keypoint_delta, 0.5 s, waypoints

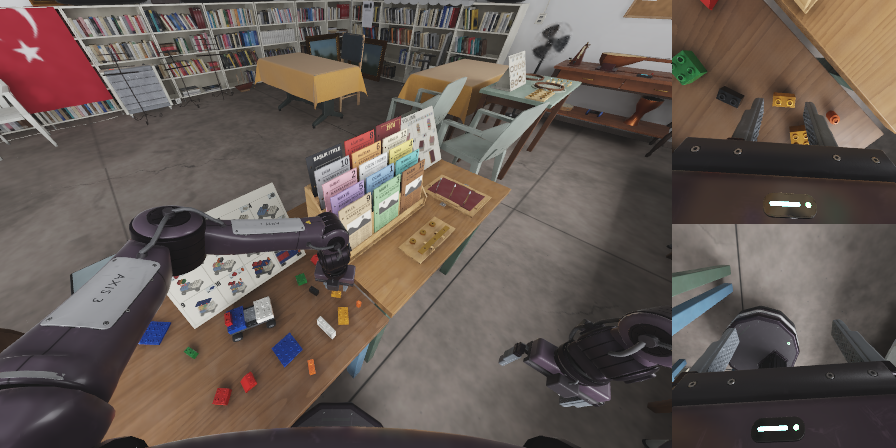R 447 613 101, 0 100 -1, 77 0 -63, 110. L -1 654 358, 3 99 14, 99 0 -17, 46. Base. Head 0 46. Camera 717, 0 72 70, 100 0 0

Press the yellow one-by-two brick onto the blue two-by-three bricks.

R499500500501500500501500500 L501520502500500500500500500 B500500500 E501501
